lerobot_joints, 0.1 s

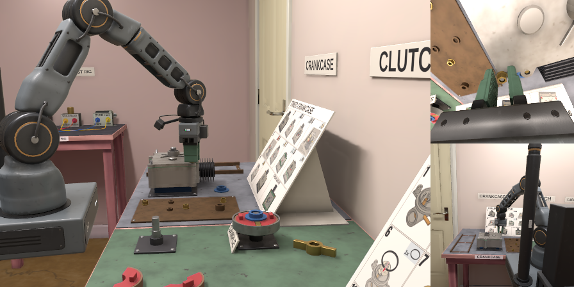R joints -25 23 108 0 49 -137, 452 187 108, 0 0 -100, 30 95 0, 20. Torso joints 507. Base. Camera 315 -974 354, 17 97 -17, 98 -18 -2
{"j1.pos": -25.5, "j2.pos": 23.2, "j3.pos": 107.7, "j4.pos": -0.1, "j5.pos": 49.2, "j6.pos": -136.8, "grip.pos": 21, "t1.pos": 507.2, "forward.pos": 0.0, "left.pos": 0.0, "turn_left.pos": 0.0}

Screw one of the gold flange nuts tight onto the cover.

{"j1.pos": -25.5, "j2.pos": 23.2, "j3.pos": 107.7, "j4.pos": -0.1, "j5.pos": 49.2, "j6.pos": -136.7, "grip.pos": 7, "t1.pos": 507.2, "forward.pos": 0.1, "left.pos": 0.0, "turn_left.pos": 0.0}
